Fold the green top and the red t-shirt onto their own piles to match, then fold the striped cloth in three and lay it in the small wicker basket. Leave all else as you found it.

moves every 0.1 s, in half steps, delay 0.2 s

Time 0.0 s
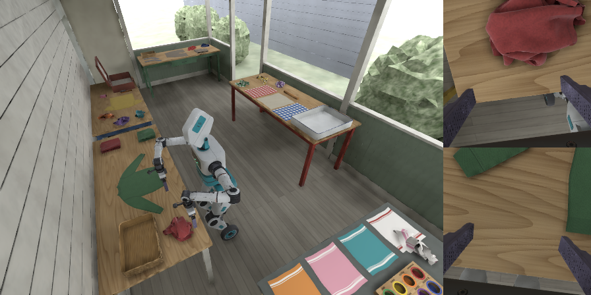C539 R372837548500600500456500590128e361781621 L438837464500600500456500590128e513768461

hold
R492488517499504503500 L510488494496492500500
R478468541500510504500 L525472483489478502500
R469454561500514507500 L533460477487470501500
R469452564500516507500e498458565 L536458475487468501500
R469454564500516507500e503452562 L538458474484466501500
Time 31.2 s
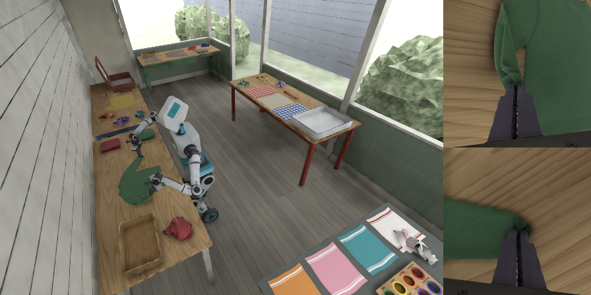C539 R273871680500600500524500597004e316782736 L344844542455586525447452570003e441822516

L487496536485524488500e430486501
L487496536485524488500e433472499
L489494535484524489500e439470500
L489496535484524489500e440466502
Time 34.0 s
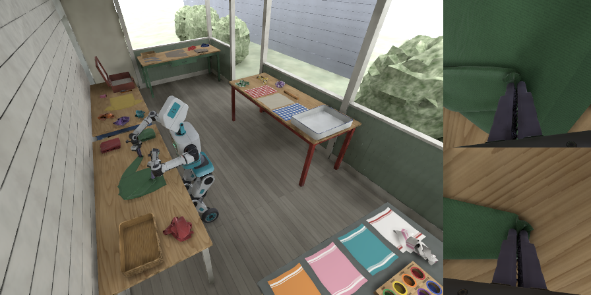C539 R273871679500600500524500597004e316781736 L328867595478591465548542577003e366794549

hold
L498500501500500500510
L498500501500500500507
hold
L500500500
L500500500500500500507
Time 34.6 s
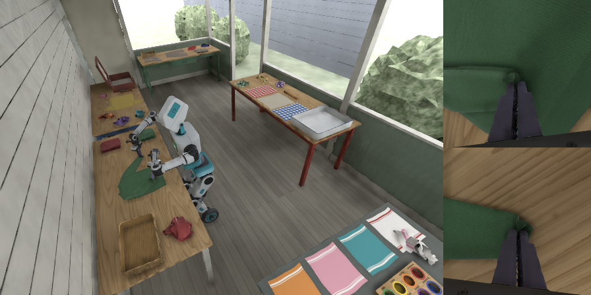C539 R273871679500600500524500597004e316781736 L328867595477591465547542577013e366794549

hold
hold
hold
hold
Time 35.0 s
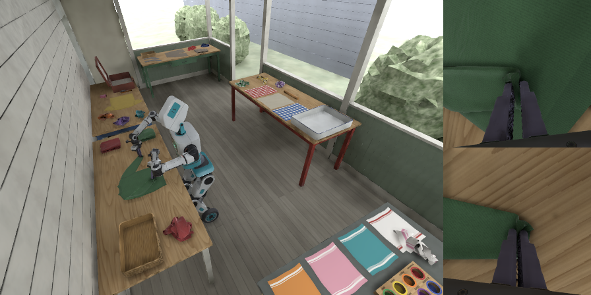C539 R273871679500600500524500597004e316781736 L328867595477591465547542577010e366794549

hold
L500500500499500498510
hold
hold
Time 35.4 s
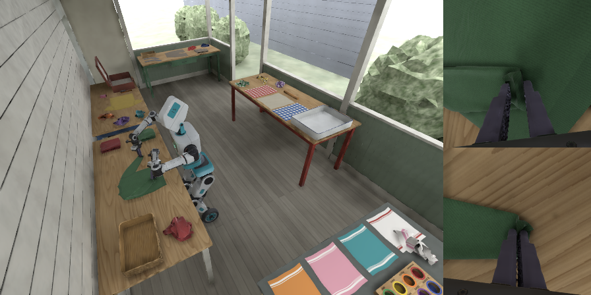C539 R273871679500600500524500597004e316781736 L328867595477591464547542577029e366794549

L504500510
L511500522
L518498529
L518498529e490490518
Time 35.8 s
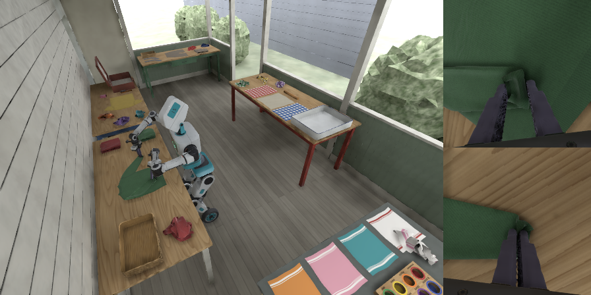C539 R273871679500600500524500597004e316781736 L328866597478591464548542577030e366794549

L516498530e488472522
L515496528500500500505e487474524
R500498500501496502500 L514480522e493476516
R502484499503490501500 L507456512500500500510e498450508
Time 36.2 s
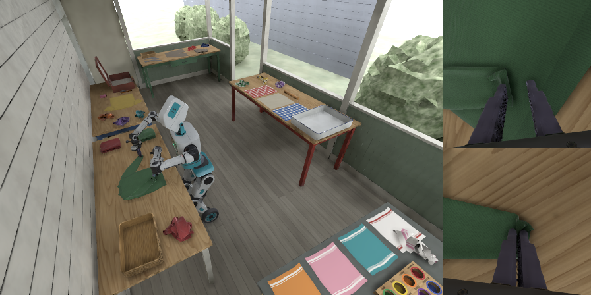C539 R273871679500600500524500597004e316781736 L332866603478591464548542577030e364792554

R502474499504486502500 L503438505e502440503
R503470498504486502500 L502436503502500499506e506446501
R505462492504482502500 L498448485506492501500e515456482
R509454485505476504500 L491466459509482504500
